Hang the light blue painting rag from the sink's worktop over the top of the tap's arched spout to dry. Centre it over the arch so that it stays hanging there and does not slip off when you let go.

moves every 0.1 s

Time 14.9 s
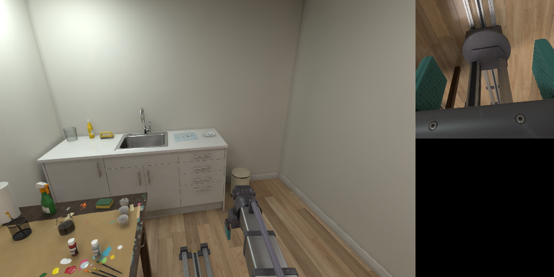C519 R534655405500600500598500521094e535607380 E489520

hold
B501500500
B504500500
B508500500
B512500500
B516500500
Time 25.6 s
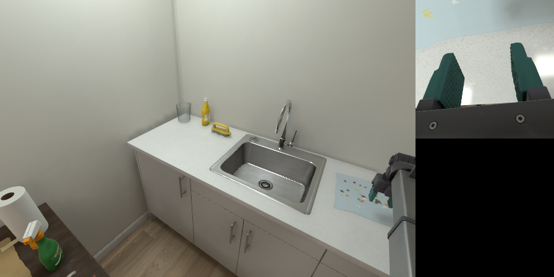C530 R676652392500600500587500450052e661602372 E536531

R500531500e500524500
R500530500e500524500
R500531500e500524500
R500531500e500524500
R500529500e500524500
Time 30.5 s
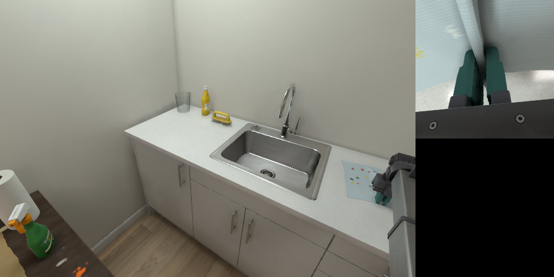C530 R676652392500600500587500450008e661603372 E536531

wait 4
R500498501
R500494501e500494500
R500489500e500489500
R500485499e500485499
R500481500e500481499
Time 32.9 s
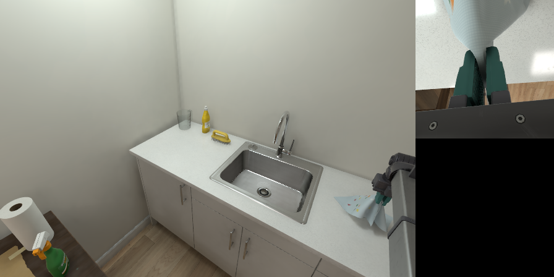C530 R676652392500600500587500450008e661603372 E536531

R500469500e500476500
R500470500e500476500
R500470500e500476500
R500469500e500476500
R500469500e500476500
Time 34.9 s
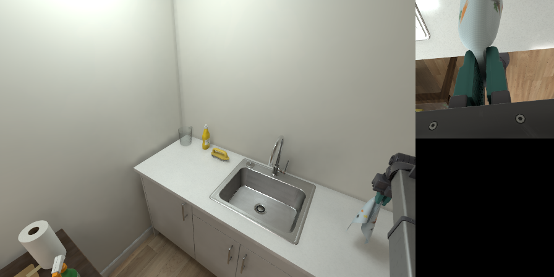C530 R676652392500600500587500450008e661603372 E536531

hold
hold
hold
hold
hold
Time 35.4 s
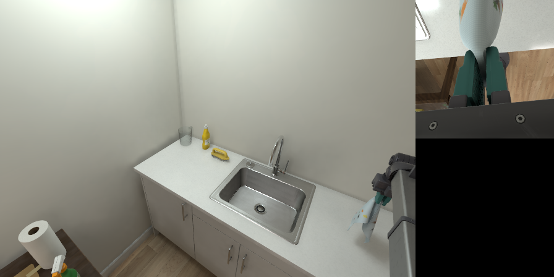C530 R676652392500600500587500450008e661603372 E536531

hold
hold
R504500511506500496500
R507499522511501492500
R505497531515502489500
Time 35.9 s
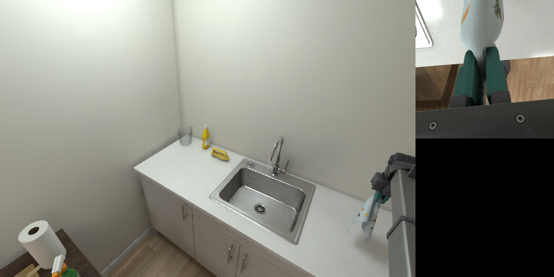C530 R677651396505600507586499450008e660603373 E536531

R500494536517502488500
R493491541520501488500
R486487545521500488500
R479483547522499487500
R473479549523497487500
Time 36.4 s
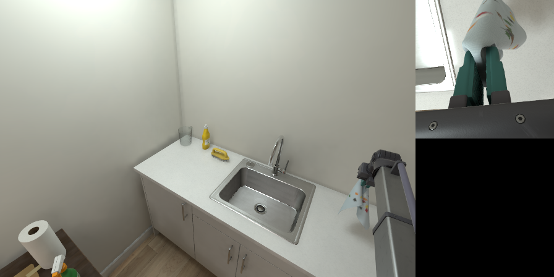C530 R673647416524590538585499448008e648603377 E536531

R466475549523495487500
R460471548524494487500
R454467546525493487500
R449464543525492487500
R444461539525491488500
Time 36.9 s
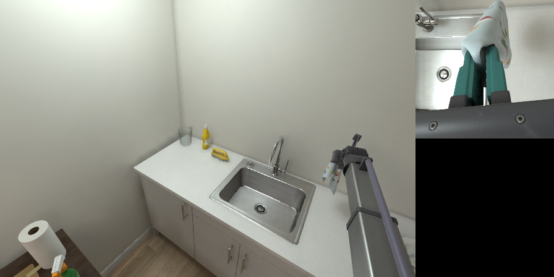C530 R653633439534561571590500457008e626603382 E536531

R440459536526491489500
R438458530525491490500
R437457525525492491500
R436457520524492491500
R437458517524492492500
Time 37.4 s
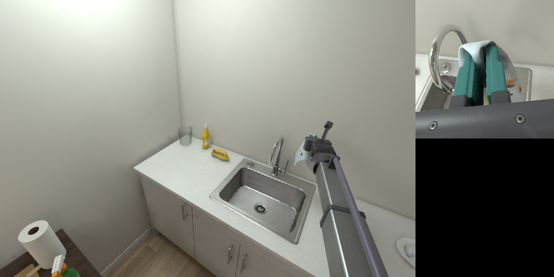C530 R623613453529521593595500470008e601603384 E536531

R439460513523492493500
R442462510521493494500
R447465507520493495500
R450468506518494496500
R457472506516495497500
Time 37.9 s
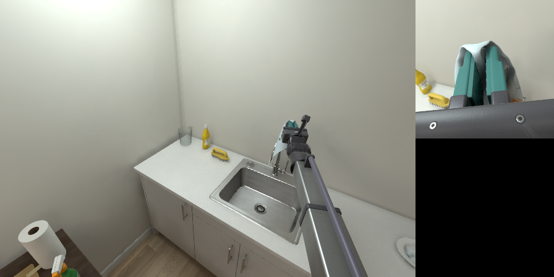C530 R595596457518486597598500481008e582603385 E536531

R465475506515495498500
R474479508512496498500
R483483510510497498500
R491488514507499498500
R499492518504500499500
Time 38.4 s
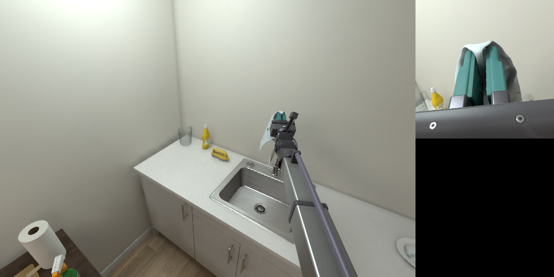C530 R584587462513467594599500487008e574603391 E536531

R513498529501501500500
R526502540499502500500
R536509549496503501500
R537515551492503502500
R527523537486502503500
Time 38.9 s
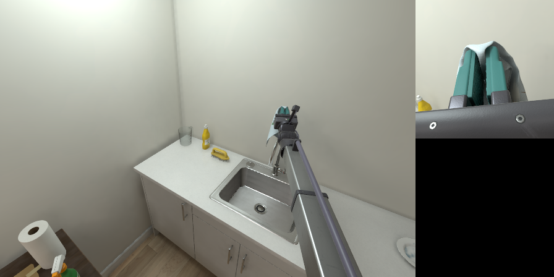C530 R596589482516472595599500483008e583603411 E536531

R514530519482501503500
R505533505480500504500
R502533502480500504500
R501528501484500503500
R500519501489500502500
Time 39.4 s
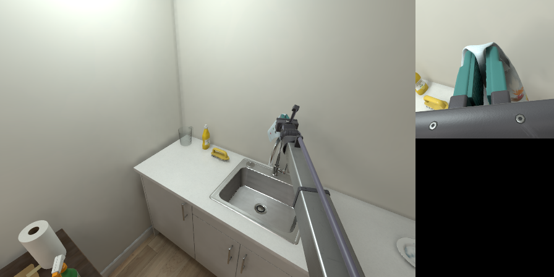C530 R599604487518501598598500482008e586603414 E536531

R500510500494500501500
hold
hold
R500500500
hold
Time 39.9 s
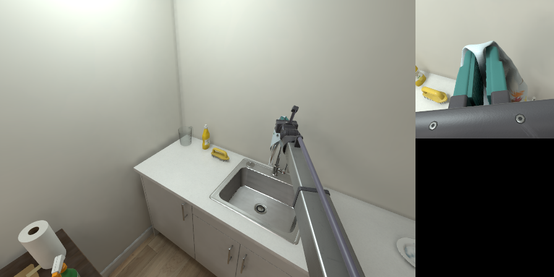C530 R599606487518507598598500482008e586603415 E536531

hold
hold
hold
hold
hold
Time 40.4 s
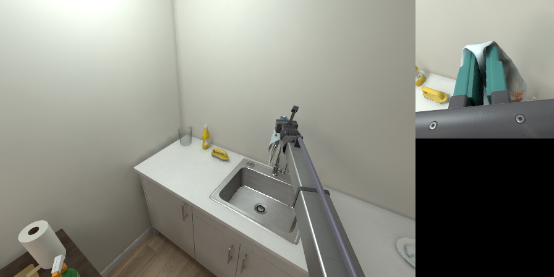C530 R599606487518507598598500482008e586603415 E536531

hold
hold
hold
hold
hold
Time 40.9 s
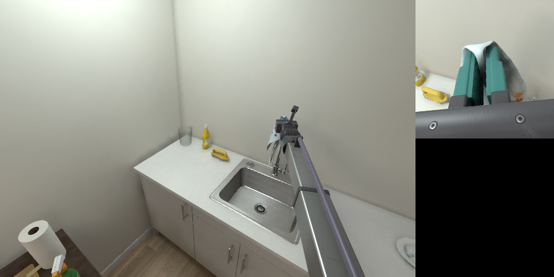C530 R599606487518507598598500482008e586603415 E536531

hold
hold
hold
hold
hold
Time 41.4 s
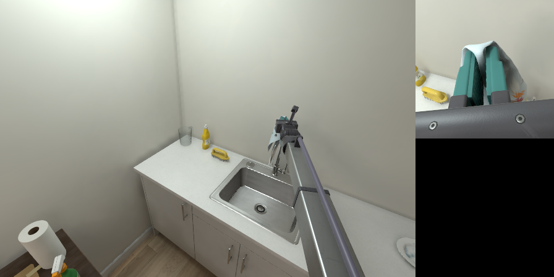C530 R599606487518507598598500482008e586603415 E536531

hold
hold
hold
hold
R500502500
R500508500e500507500
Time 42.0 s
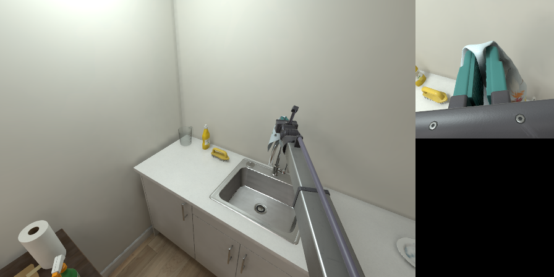C530 R599606487518507598598500482008e586603415 E536531

R500515500e500515500
R500523500e500521500
R500528500e500524500
R500531500e500525500
R500529500e500524500
